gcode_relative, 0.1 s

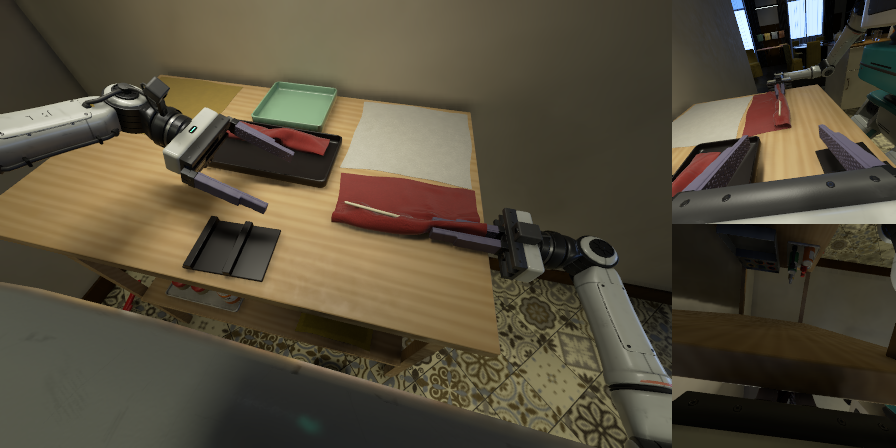R 461 -100 16, -1 100 0, -100 -1 1, 14. L 451 216 80, 1 -91 -41, -100 -1 -1, 126. Base. Head 14 54. Camera 140 18 423, 56 14 -81, 25 -97 0

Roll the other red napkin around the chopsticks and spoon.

T1 G91 G1 X0.0 Y0.0 Z0.0 A0.0 B0.0 C0.0 S9.2
